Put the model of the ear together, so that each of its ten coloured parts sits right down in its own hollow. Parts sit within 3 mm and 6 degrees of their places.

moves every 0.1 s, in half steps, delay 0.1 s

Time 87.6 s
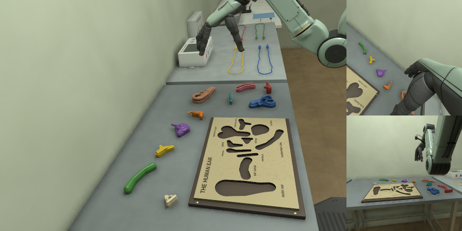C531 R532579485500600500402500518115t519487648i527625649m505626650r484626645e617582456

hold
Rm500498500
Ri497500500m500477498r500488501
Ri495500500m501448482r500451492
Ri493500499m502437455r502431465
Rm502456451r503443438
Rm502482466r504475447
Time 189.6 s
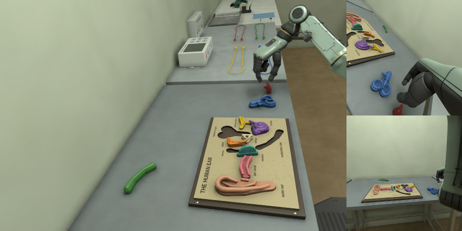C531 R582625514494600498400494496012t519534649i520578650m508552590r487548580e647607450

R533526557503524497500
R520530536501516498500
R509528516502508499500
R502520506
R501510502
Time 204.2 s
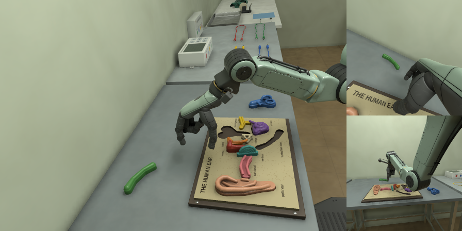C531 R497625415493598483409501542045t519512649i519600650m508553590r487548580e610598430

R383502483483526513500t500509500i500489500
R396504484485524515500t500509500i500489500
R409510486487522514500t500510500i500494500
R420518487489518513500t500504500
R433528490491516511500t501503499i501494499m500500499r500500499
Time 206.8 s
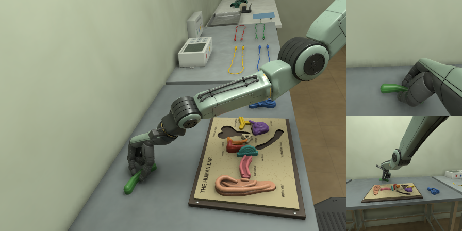C531 R453643408469590469428499570007t519537649i521576650m508553590r487548580e577573423

Rt500504500i500496500
Rt500501500i500499500
Rt501504498i501496498m500500498r500500498
Rt501508497i501492497m500499496r500500496
hold
Rm500500496r500500496
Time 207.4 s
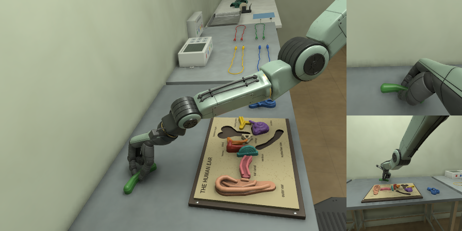C531 R453643408469590469428499570003t520540648i521572650m508552588r487548578e577573423

Rm500500496r500500497
Rm500500496r500500497
Rm500500496r500501497
R501498502
R503492503498504501500m500500496r500501497
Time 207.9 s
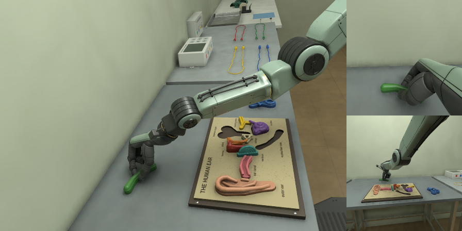C531 R453643408469590469428499570002t520541648i521572650m508552581r487549573e577573423

R508486508498508501500
R521476517500522500500m500501497r500501497
R533466530502536499500
R547470541502548499500
R553480549500558500500m500501499r500501499
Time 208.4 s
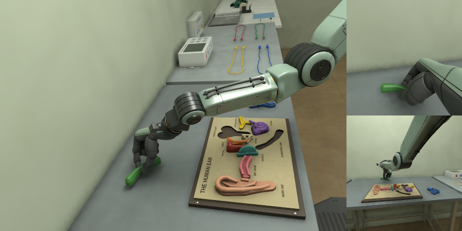C531 R457638412464590474440499580003t520541648i521572650m508553577r487550568e582578422

R556492553500562500500
R557498555502564499500
R557502555502564499500
R556504553501564498500
R554510551501562498500
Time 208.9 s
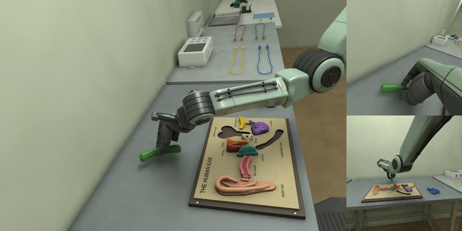C531 R470635426456590495488499599003t520541648i521572650m508554576r487551568e586581420

R549514549501558498500
R541522541501548498500
R529524529501536498500
R518522518501522498500
R509516510500510500500
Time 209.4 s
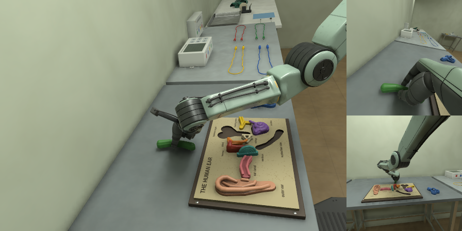C531 R484640440460590519541498591003t520541648i521572650m508554576r487551568e580575419

R505510505500504500500
R502504501
hold
hold
R500500500
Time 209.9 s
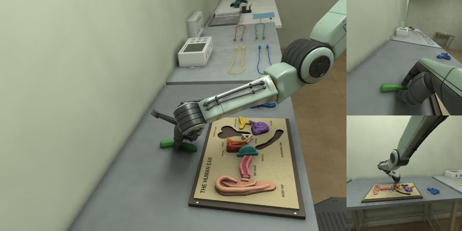C531 R485643441462590521545498589003t520541648i521572650m508554576r487551568e578573419

hold
Rt500506499i501495499
R500502500t500502500i500498500
Rt500499500i500501500
R500500500
R500498500t500499500
R500490500t500499500i500501500
